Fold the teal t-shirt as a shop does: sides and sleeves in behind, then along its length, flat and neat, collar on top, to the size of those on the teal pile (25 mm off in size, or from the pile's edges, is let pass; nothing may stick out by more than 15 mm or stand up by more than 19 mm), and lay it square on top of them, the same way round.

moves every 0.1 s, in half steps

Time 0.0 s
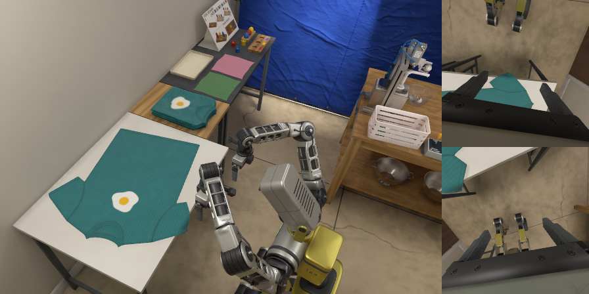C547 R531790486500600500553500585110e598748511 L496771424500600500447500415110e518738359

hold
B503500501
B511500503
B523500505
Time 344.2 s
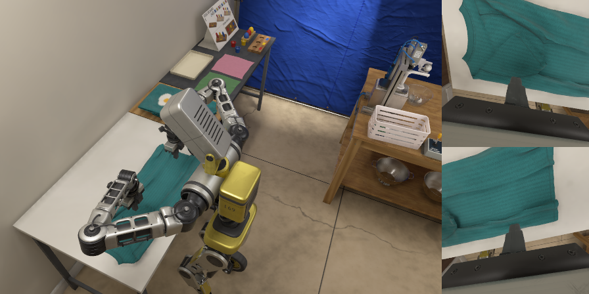C547 R454810523500600500545500590000e504741573 L416810447500600500544500590000e405743377

B493500467
B492500460
B491501454
R501500501 B489501449
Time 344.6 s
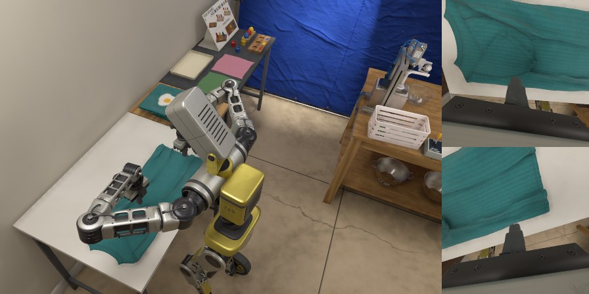C547 R466810527500600500554500584000e521741572 L420810456500600500554500584000e401743388

B488501444
L501500501 B487500439
B486501434
B485501429
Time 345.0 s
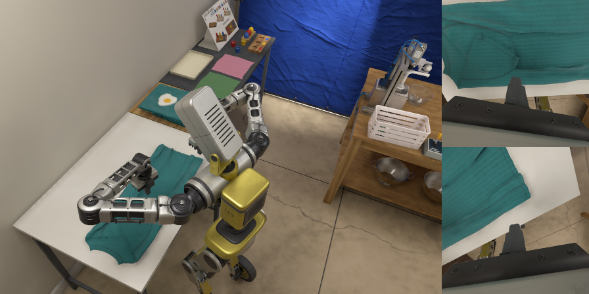C547 R486810531500600500569500573000e548741565 L428810470500600500568500573000e397743405

L500498500500502500500 B484501425
B483501422
B483501420
B482501418
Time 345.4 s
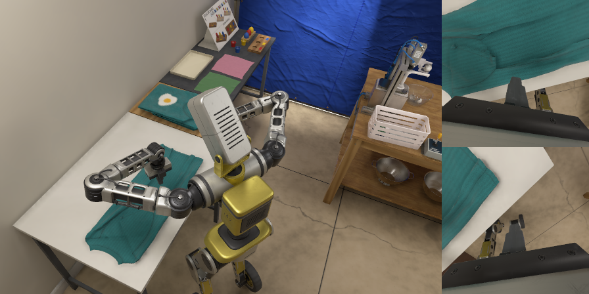C547 R512810531500600500583500555000e580741549 L441810484500600500584500555000e396743429

B482501416
B482502414
B482502413
R500500500 B481502413
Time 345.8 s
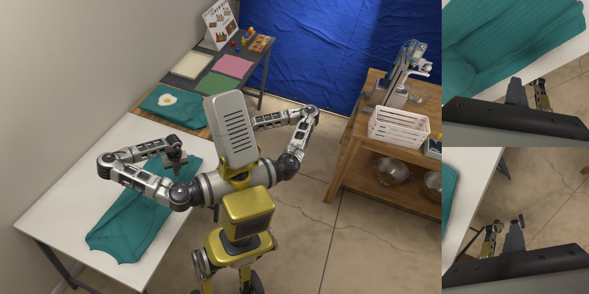C547 R539810524500600500595500533000e610741524 L459810496500600500595500532000e401743454

B481501414
B482501415
B483501416
B483502418
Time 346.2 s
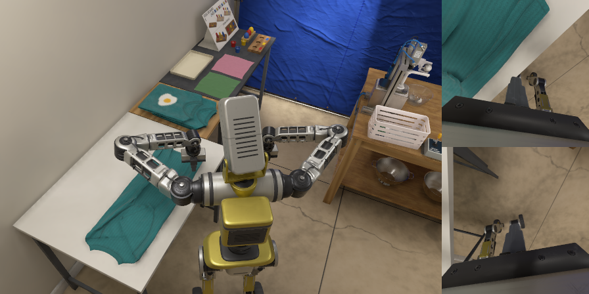C547 R564810510500600500600500508000e632741493 L479810504500600500600500507000e413743477

B483501421
B484501425
B485501428
B485501432
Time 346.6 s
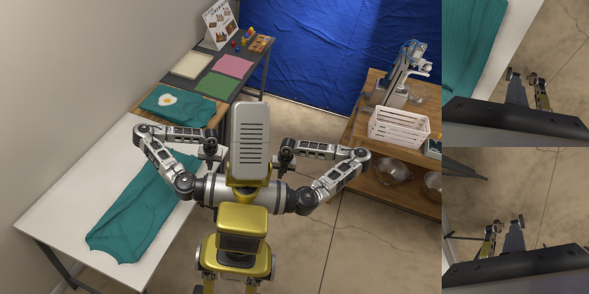C547 R582810492500600501599500485000e645741460 L498810505500600500599500484000e428743494

B486501436
B487501441
B489501446
B490500452
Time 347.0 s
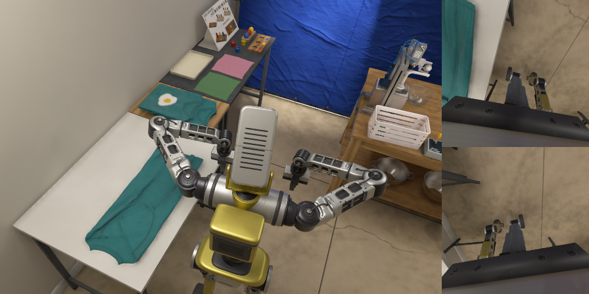C547 R593810476500600500595500468000e650741433 L513810504500600500594500467000e442743505

B491500458
B492500464
R499500501 L497500500 B494500470
B496500477
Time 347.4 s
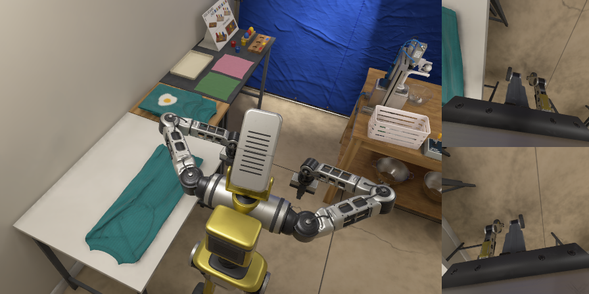C547 R599810465500600500590500457000e650741416 L523810501500600500590500457000e452743511

L499502501500498500500 B497500484
R499502501 B498500491
B500500497
B505500500
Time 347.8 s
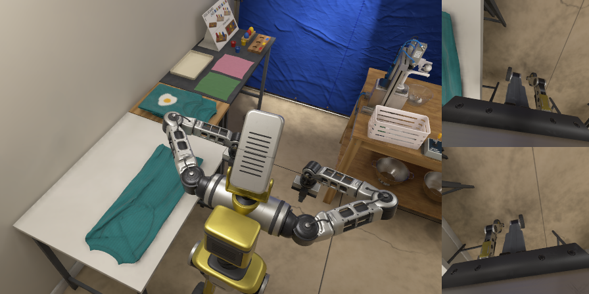C547 R600811462500600500589500455000e650741412 L525810501500600500589500455000e455743512

L500500500 B511500501
R501500501 B518500500
B525500500
B532500500
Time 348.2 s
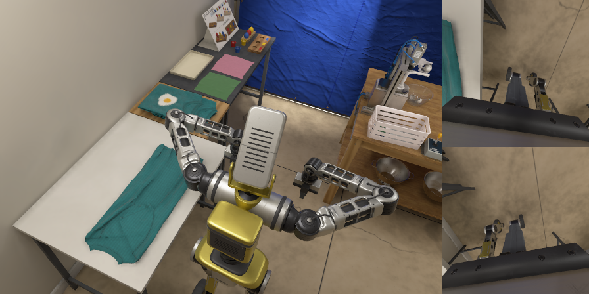C547 R603810468500600500589500455000e653741418 L528810507500600500589500455000e458743518

B538500500
B543500500
B548500500
B554500501
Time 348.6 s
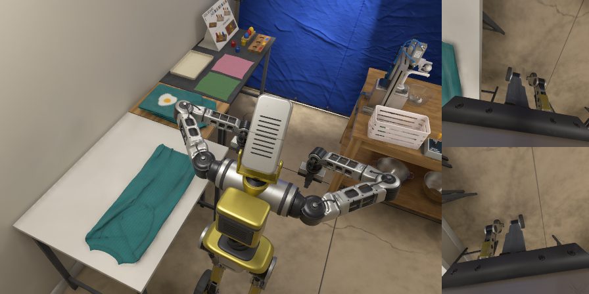C547 R612810484500600500589500455000e662741434 L536810523500600500589500455000e466743534

B559500501
B562500500
B565500500
B568500500
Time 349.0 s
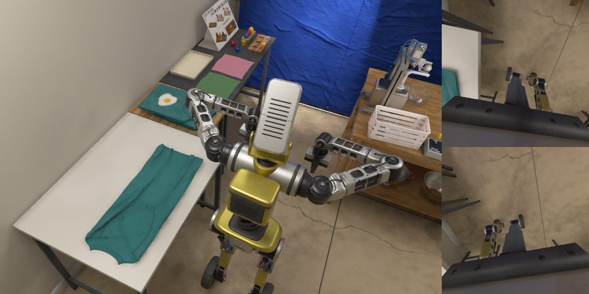C547 R624810508500600500589500455000e674741458 L548810546500600500589500455000e478743557

B571500501
B573500501
B574500501
B575500500
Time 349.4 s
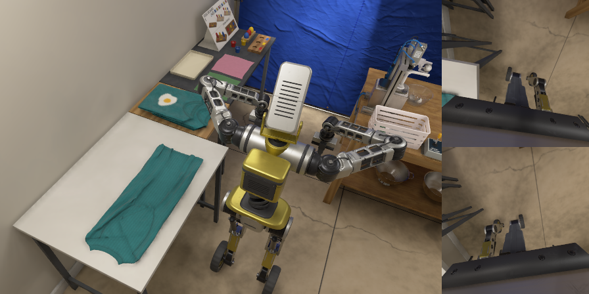C547 R638811535500600500589500455000e688741485 L562810574500600500589500455000e492743585

B575500500
B574500500
B572500501
B569500501
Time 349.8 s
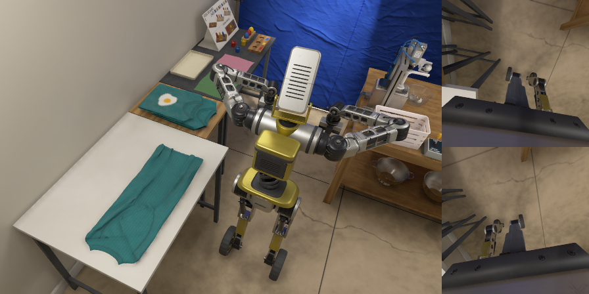C547 R652811564500600500589500455000e702741514 L577810602500600500589500455000e506743613

B567500501
B564500500
B561500500
B556500500
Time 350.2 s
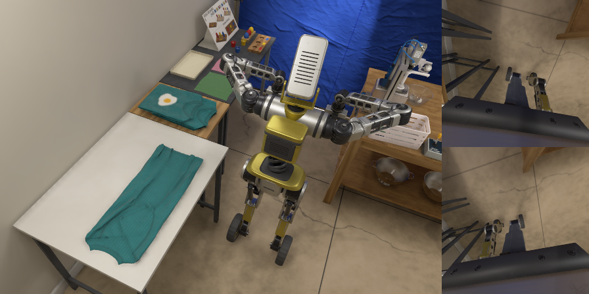C547 R665811588500600500589500455000e715741538 L589810626500600500589500455000e519743637

B551500501
B546500501
B541500500
B535500500
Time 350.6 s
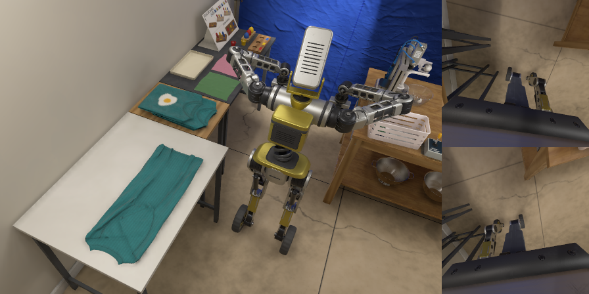C547 R674811606500600500589500455000e724741557 L598810644500600500590500456000e528743655

B528500500
B522500500
B515500500
B508500500
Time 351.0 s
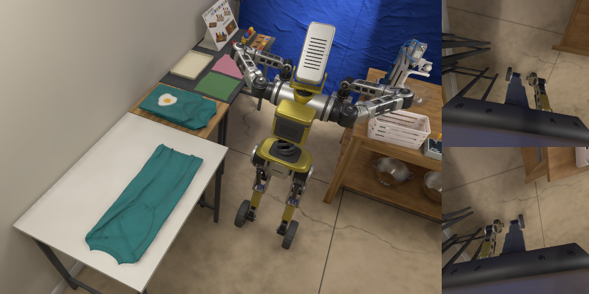C547 R678811615500600500589500455000e728741565 L603810653500600500590500456000e532743664

B503500501
B501500506
B502500513
B504500520
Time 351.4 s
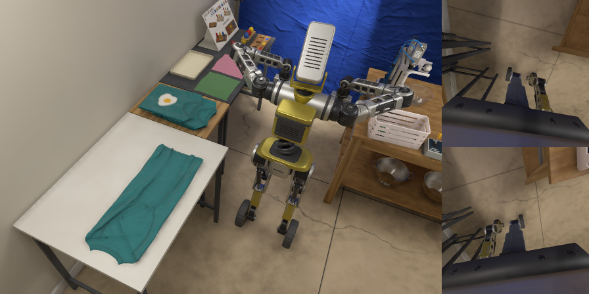C547 R678811617500600500590500457000e729741569 L601810654500600500590500457000e531743664

B506501527
R499500501 L499500501 B507501534
B508500540
B509500546
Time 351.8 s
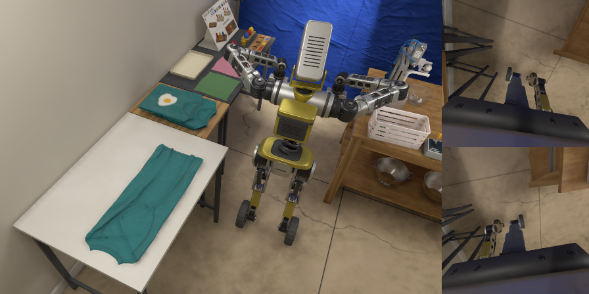C547 R672810627500600500594500466000e728741583 L593810656500600500594500466000e522743659

B510500552
B510501558
L499500499 B511501563
L499500499 B513501568
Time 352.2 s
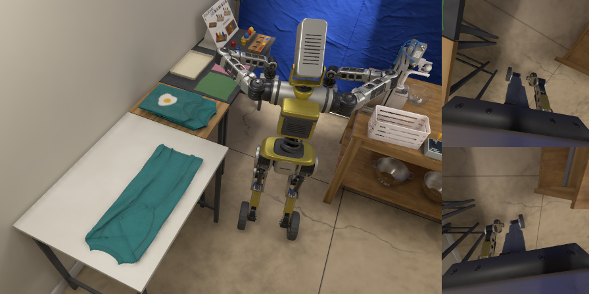C547 R662811642500600500598500482000e724741608 L578810657500600500598500482000e508743648

B514501572
R499500501 B514501576
R499500501500498500500 B514501579
L499500499 B515501582
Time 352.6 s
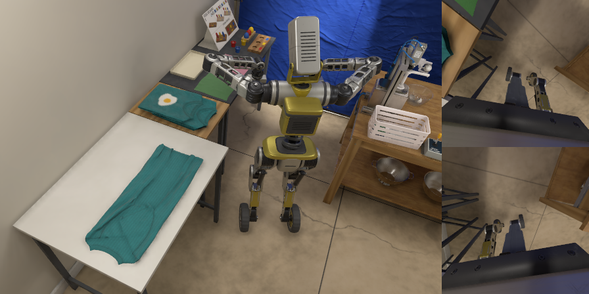C547 R644810658500600500600500505000e712741640 L559810655500600500600500505000e493743630

R500500500 B516501583
B516501585
B516501586
B516501586
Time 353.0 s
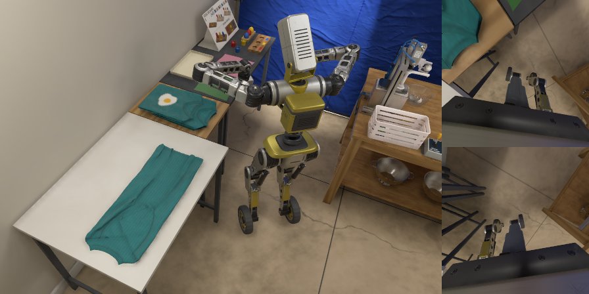C547 R620811672500600500595500530000e691741671 L539810647500600500596500529000e481743607

B516501586
B515502585
B515502583
B515501581
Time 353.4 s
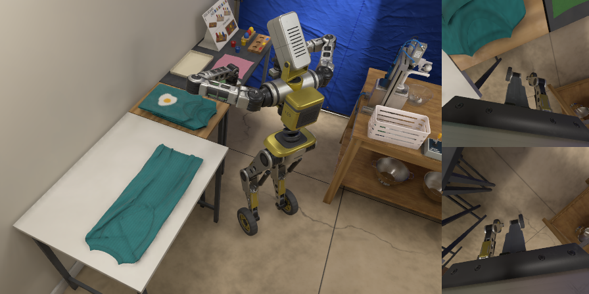C547 R594810679500600500585500553000e662741695 L521810635500600500585500552000e475743581

B515501579
B514501576
B513501571
B512500567
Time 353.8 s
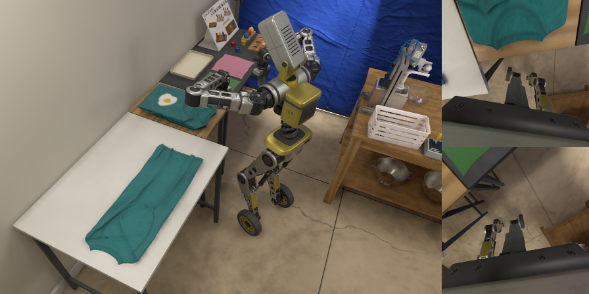C547 R569811680500600500571500571000e632741711 L509810620500600500571500570000e475743557

B512500562
B511501557
B510501552
L500500500 B508500546
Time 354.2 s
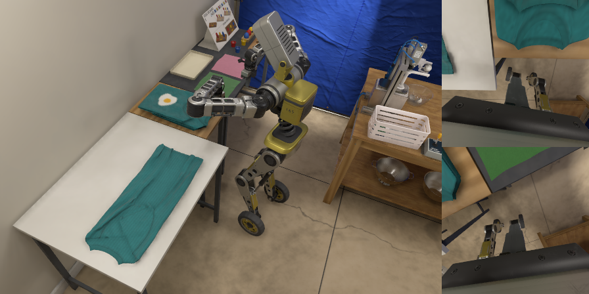C547 R550811676500600500558500582000e607741718 L501810607500600500558500581000e479743540

R503500500 B507500539
B506500532
B505500526
R500500500500502500500 B503500519
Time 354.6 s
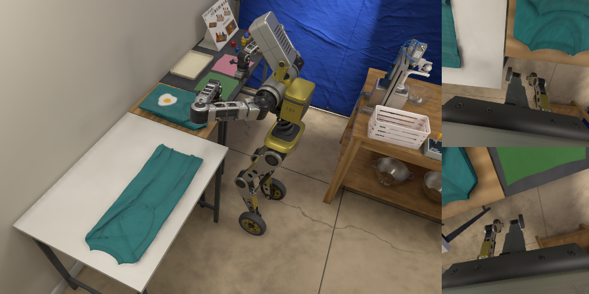C547 R540811673500600500549500587000e593741720 L498810600500600500550500587000e483743530

L501500501 B502500512
R501500501
L500500503
hold
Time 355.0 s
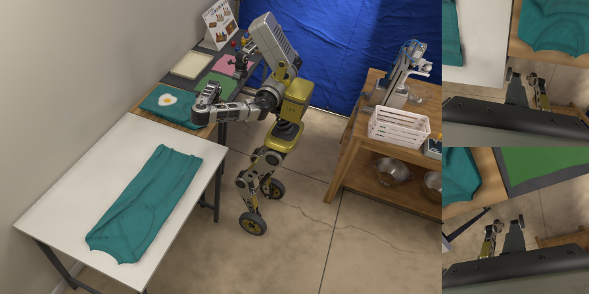C547 R538811672500600500548500588000e590741721 L498810598500600500548500588000e484743528

hold
hold
R485500505 L486500503
R471500511501498501500 L473500508501498501500
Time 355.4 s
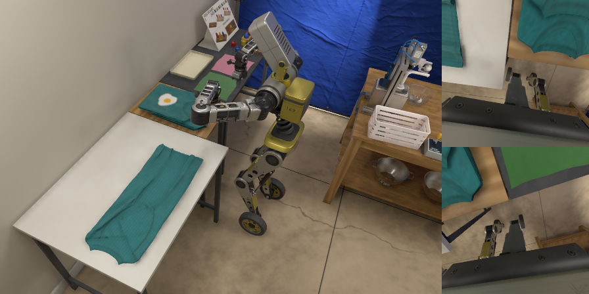C547 R536811673500600500548500588000e589741721 L496810599500600500548500588000e484743528

R461502513502498504500 L462502511502498504500
R455502513502498504500 L459502511
R450504516502498504500 L455504513502498504500
R445504517 L451506514502498504500
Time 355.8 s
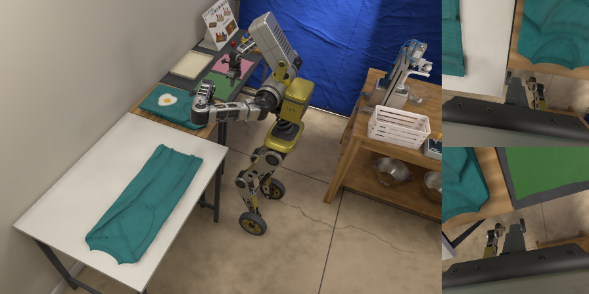C547 R527811676497600502547500589000e584741719 L487811601497600501546500589000e484743529

R441506519502498504500 L445508514503498506500
R438506519503498506500 L443508517503498506500
R436510519503498506500 L440508518503498506500
R434510521503496506500e460504481 L440510518503498506500
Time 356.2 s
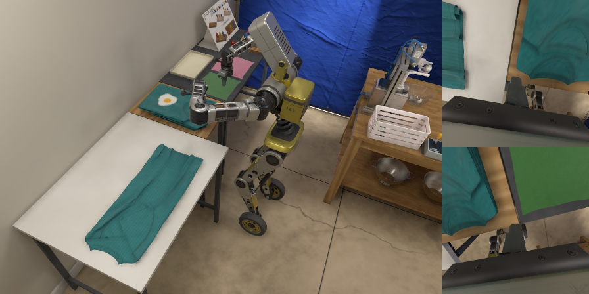C547 R513813680494600503545500589000e577743717 L474813605493600503545500589000e483745532

R431512521503496506500e463502481 L438514519503496506500
R431512521503498506500 L438514519503496506500e494504524
R433514519503498506500 L437516520503498506500e494502527
R433514519502498507500 L438516519503498506500
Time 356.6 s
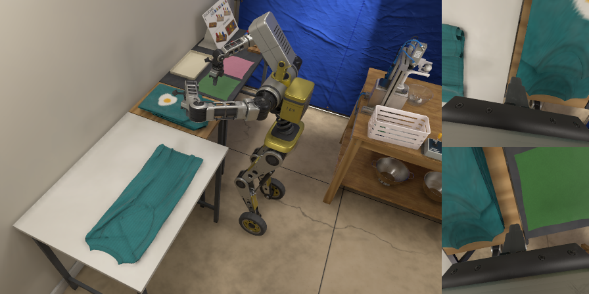C547 R499816684491599505543500590000e569744712 L461816609490599505543500590000e481746537

R433516519502498507500 L441516519503498506500
R434516518503498506500 L441516519503498506500
R438518516504498507500 L444518519503498506500
R441522516 L448522517503500506500
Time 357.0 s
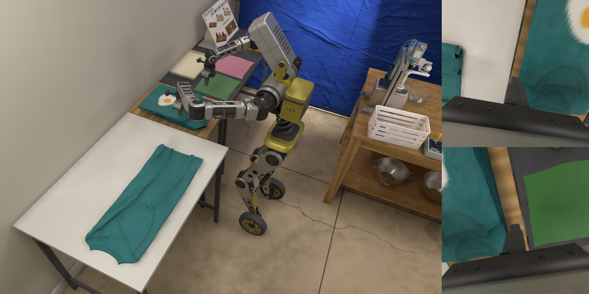C547 R485819688486599506542500591000e561748707 L449820613486599506542500591000e480749542

R445524514503500506500 L451522517502500507500
R449524513503500506500 L455524516503500506500
R455524513503500506500 L459522514503500506500
R458524510503500506500 L464522512
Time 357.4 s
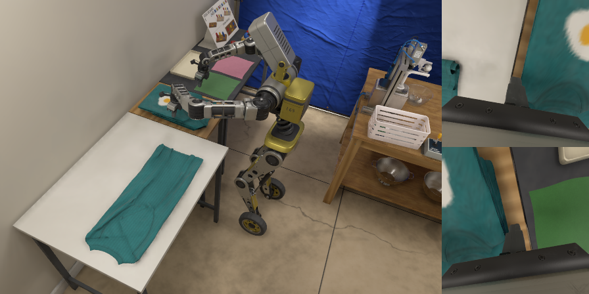C547 R475825691483598508542500591000e554753700 L440825616483598508542500591000e480752548

R465522508502500504500 L468518514502500504500
R471518508502500504500 L473516511
R483510503 L485510505
hold
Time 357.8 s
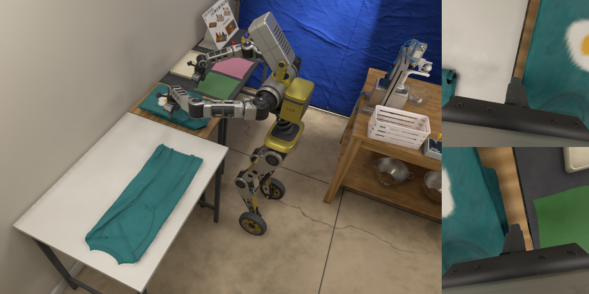C547 R469828692481598509542500591000e550757695 L435828618482598508542500591000e480755552

hold
hold
R499500501
hold
R499502499 L500502500
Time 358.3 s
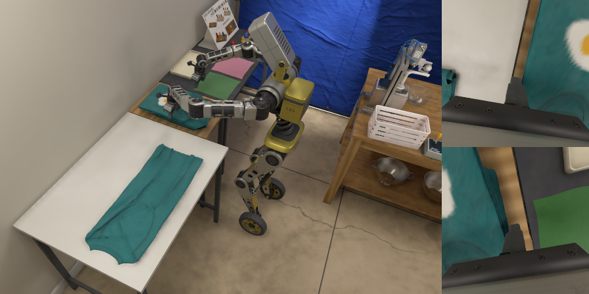C547 R469828692481598509542500591000e549757695 L435828618481598509542500591000e480755552

R500508497 L500506500
R498512496 L500512500
R498514496 L500514500
R497514494 L500514500
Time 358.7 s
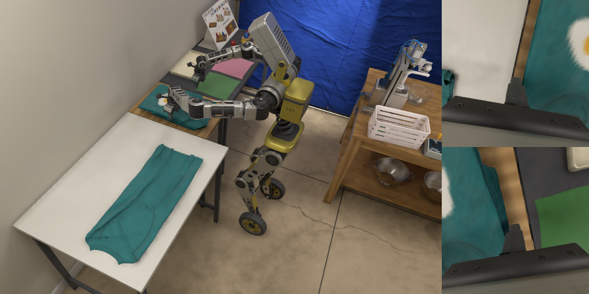C547 R469830691481598509542500591000e549758694 L435830618481598509542500591000e480756553

R497516494 L500514500
R497516492 L500516500
R495514490 L500516503
R495512490 L502514504
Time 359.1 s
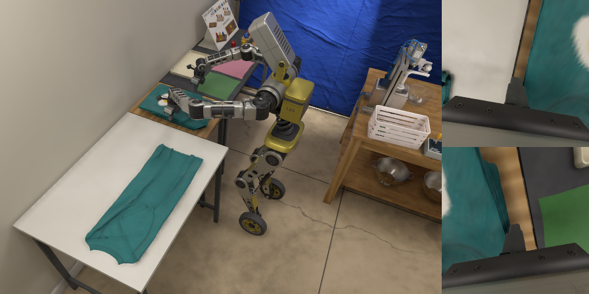C547 R468833690481598509542500591000e548760692 L435833618481598509542500591000e480758554

R497510492 L502510504
R497506492 L502506504
R496502493 L503502506
R496500493 L503500506
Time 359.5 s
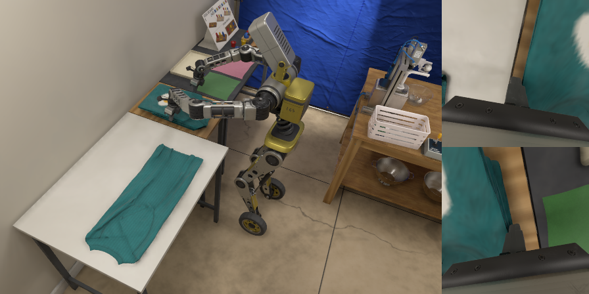C547 R468835688481598509542500591000e547761691 L436835619481598509542500591000e480758555

R497498494 L503500506
R498498496 L503500506
hold
hold
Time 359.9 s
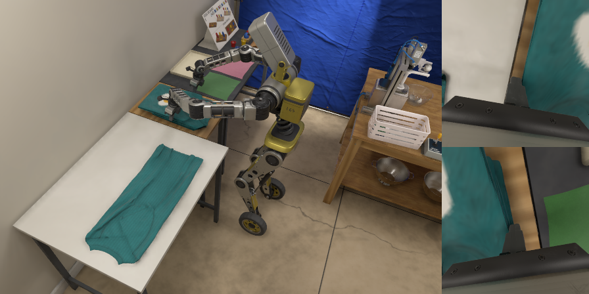C547 R467834687481598509542499591000e546761690 L436835619481598508542501591000e480758555

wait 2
R498500496 L502498504
hold
L503498506
hold
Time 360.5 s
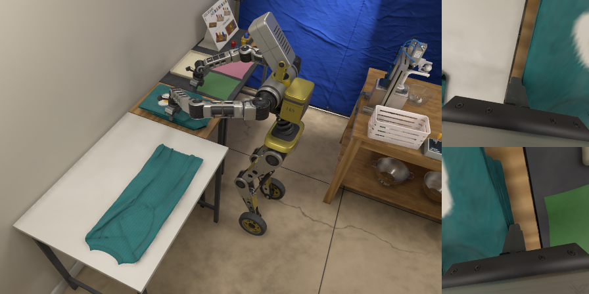C547 R467834687481598509542499591000e546761690 L436834620481598508542501591000e480758555

R503500497 L504500504
R505500494 L509500503
R508498494 L511500500
R510498493 L513498498
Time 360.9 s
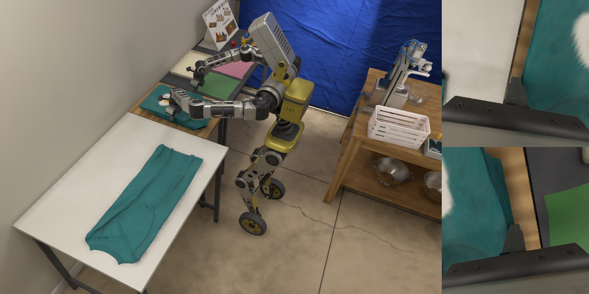C547 R468834687481598509542499591000e547761691 L437835619481598508542501591000e480758554

R512500493497502500500 L516498498500502500500
R517500491 L517498497
R518500490 L518500495
R521500489 L520500494
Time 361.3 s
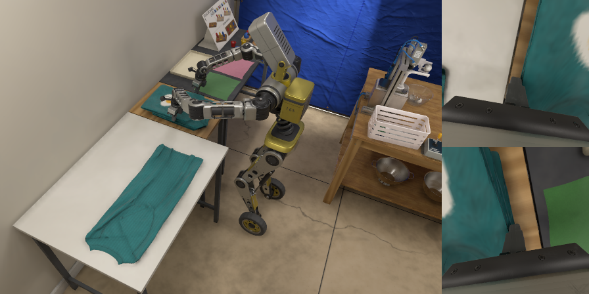C547 R471834685481598509543500590000e549759694 L440834618481598508542501591000e480757552

R521500489 L521500492
R520500491 L518500492
R518500492500502500500 L518500492501502499500
R518500492 L515500492
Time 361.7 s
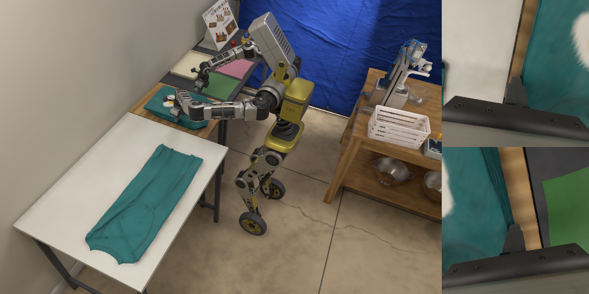C547 R476835683481598509543500590000e552758698 L444834617481598509543500590000e480757549

R517498494 L512500493e500492492
R510500498 L510500495500500500500
L504500498
hold
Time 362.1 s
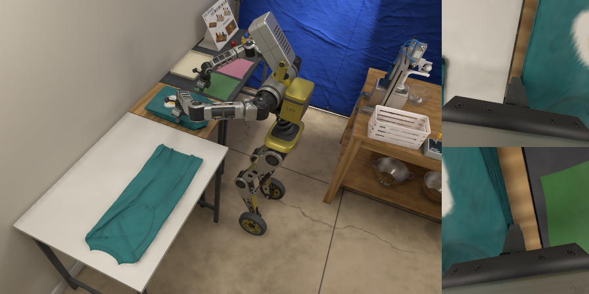C547 R478834682481598509543500590000e553757699 L446834616481598509543500590000e480756547

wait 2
R500500497
L500500503
hold
R501500499 L503500503
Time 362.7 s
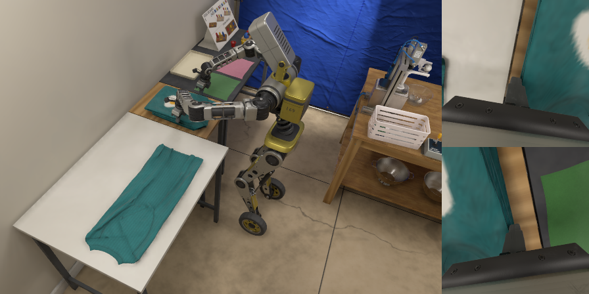C547 R478834682482598509544500590000e553757699 L446834616481598509543500590000e480756548

R503500497 L504500501500502500500
R505500494499502501500 L507500501
R508500494 L510500498500502500500
R512500493 L511500497500502500500
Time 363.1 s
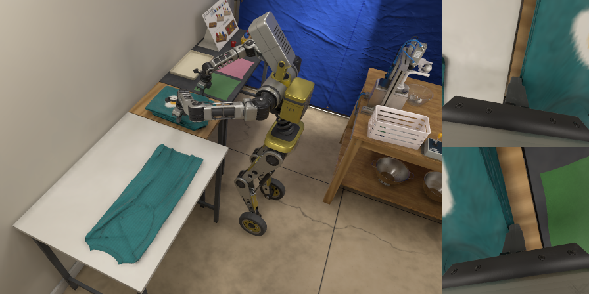C547 R479834681481598509544501590000e554757700 L447834616481598508544501590000e480756547

R515500490500502500500 L513500495500502500500
R518500490 L517500494500502500500
R519500488 L518500492
R522500488497502500500e512486511 L520500491500502500500
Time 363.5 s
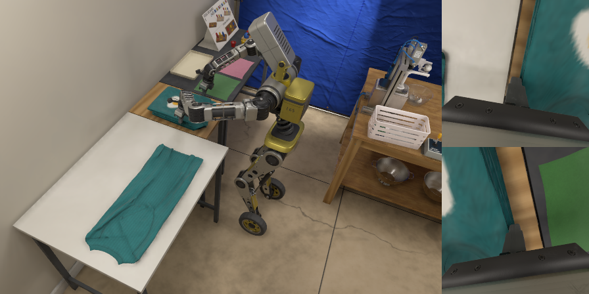C547 R483834679481598509545500589000e555756702 L451834614481598509545501589000e480755545

R522500488e512486511 L520500491
R524500489e512490511 L517500491
R524500489500502500500e512496511 L517500491
R520498491 L515500492500502500500
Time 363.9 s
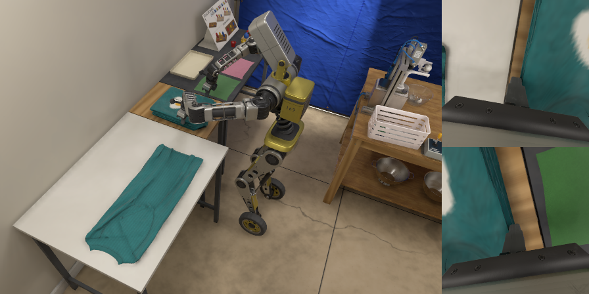C547 R488834677481598509547501588000e557754704 L454834612481598509546501589000e480754542

R517500491 L512500493
R510500495 L508500494
hold
hold
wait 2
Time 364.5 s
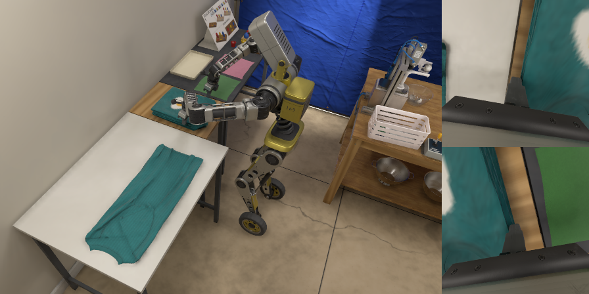C547 R490834676481598509547501588000e558754705 L456834611481598509547501588000e480754541

R502500504 L497500497
R505500510 L496500493
R506500511 L494500489
R506498511 L494498489
